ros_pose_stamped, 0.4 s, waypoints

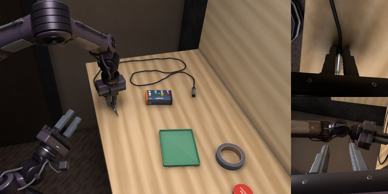R 354 249 150, 19 92 34, 26 28 -92, 36. L 371 481 16, -2 1 -100, 69 72 0, 12. Camera 781 -272 849, -24 69 -68, 93 36 4
right_pose: {position: {x: 0.3538, y: 0.2489, z: 0.1497}, orientation: {x: -0.576, y: 0.000, z: -0.162, w: 0.801}}
right_gripper: {position: 0.0359}
left_pose: {position: {x: 0.3707, y: 0.4812, z: 0.0162}, orientation: {x: -0.373, y: -0.928, z: -0.002, w: 0.010}}
left_gripper: {position: 0.0120}

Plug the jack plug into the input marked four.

left_pose: {position: {x: 0.3703, y: 0.4728, z: 0.0360}, orientation: {x: -0.361, y: -0.932, z: 0.020, w: 0.003}}
left_gripper: {position: 0.0003}
